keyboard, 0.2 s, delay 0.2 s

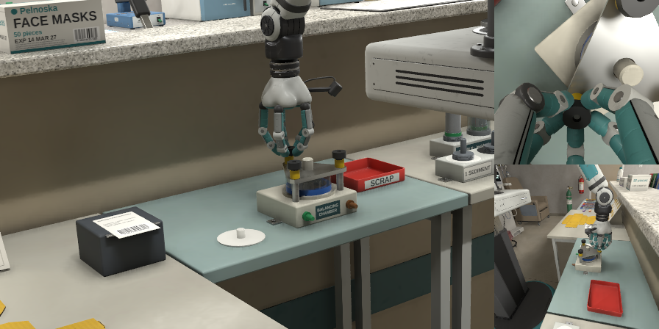R 60 408 1609, 0 100 0, -85 0 -52, 21, tips 0 -18 146, 19 -5 146, 10 16 146, -12 14 146, -18 -6 146. Base. Camera 532, -2 26 96, 100 6 0

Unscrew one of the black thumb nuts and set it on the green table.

> q23 x15
